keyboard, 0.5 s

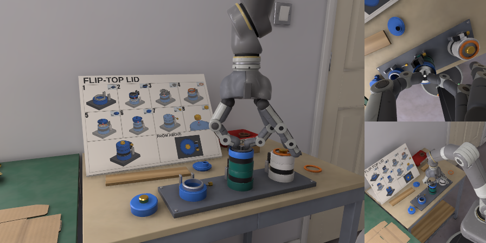R 141 190 570, 0 100 0, 99 0 -15, 8, tips 0 -17 158, 30 109 169, 0 14 160, -30 112 168. Base. Camera 303, 0 22 97, 100 0 0

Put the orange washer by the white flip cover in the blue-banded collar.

> d20 r20 w7 e2 z11 thumb 0 -8 0 index 0 9 -7 middle 0 9 0 ring 0 8 -7
